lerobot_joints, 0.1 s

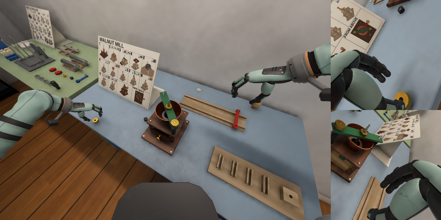R joints 43 89 -5 127 130 -86 28, 404 -246 262, 1 -1 -100, 64 77 0, 38, tips 12 14 104, 18 64 105, 4 64 105. L joints 20 66 -5 100 114 -82 -17, 471 360 47, 0 0 -100, -57 82 0, 43, tips 12 -12 104, 18 -67 105, 3 -67 105. Torso joints 203. Base. Head 0 43. Camera 165 1 515, 60 0 -80, 0 -100 0
{"right_j1.pos": 43.1, "right_j2.pos": 88.9, "right_j3.pos": -5.1, "right_j4.pos": 127.5, "right_j5.pos": 130.1, "right_j6.pos": -86.3, "right_j7.pos": 28.0, "right_grip.pos": 47, "right_thumb_x.pos": 12.4, "right_thumb_y.pos": 14.0, "right_thumb_z.pos": 104.1, "right_index_x.pos": 17.8, "right_index_y.pos": 64.3, "right_index_z.pos": 105.1, "right_middle_x.pos": 3.6, "right_middle_y.pos": 64.5, "right_middle_z.pos": 105.0, "left_j1.pos": 20.0, "left_j2.pos": 66.0, "left_j3.pos": -5.3, "left_j4.pos": 100.3, "left_j5.pos": 113.8, "left_j6.pos": -81.8, "left_j7.pos": -16.8, "left_grip.pos": 53, "left_thumb_x.pos": 12.2, "left_thumb_y.pos": -11.8, "left_thumb_z.pos": 104.3, "left_index_x.pos": 17.8, "left_index_y.pos": -67.1, "left_index_z.pos": 104.9, "left_middle_x.pos": 3.5, "left_middle_y.pos": -67.0, "left_middle_z.pos": 105.3, "t1.pos": 203.0, "forward.pos": 0.0, "left.pos": 0.0, "turn_left.pos": 0.0, "pan.pos": 0.0, "tilt.pos": 42.9}

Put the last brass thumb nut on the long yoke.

{"right_j1.pos": 43.1, "right_j2.pos": 88.9, "right_j3.pos": -5.2, "right_j4.pos": 127.4, "right_j5.pos": 130.1, "right_j6.pos": -86.4, "right_j7.pos": 28.0, "right_grip.pos": 47, "right_thumb_x.pos": 12.3, "right_thumb_y.pos": 14.0, "right_thumb_z.pos": 104.0, "right_index_x.pos": 17.8, "right_index_y.pos": 64.2, "right_index_z.pos": 104.5, "right_middle_x.pos": 3.6, "right_middle_y.pos": 64.6, "right_middle_z.pos": 105.1, "left_j1.pos": 18.2, "left_j2.pos": 66.1, "left_j3.pos": -4.1, "left_j4.pos": 99.9, "left_j5.pos": 112.3, "left_j6.pos": -80.3, "left_j7.pos": -17.1, "left_grip.pos": 53, "left_thumb_x.pos": 12.2, "left_thumb_y.pos": -11.6, "left_thumb_z.pos": 104.3, "left_index_x.pos": 17.9, "left_index_y.pos": -67.2, "left_index_z.pos": 104.9, "left_middle_x.pos": 3.5, "left_middle_y.pos": -67.0, "left_middle_z.pos": 105.3, "t1.pos": 203.0, "forward.pos": -0.1, "left.pos": 0.0, "turn_left.pos": 0.0, "pan.pos": 0.0, "tilt.pos": 42.9}
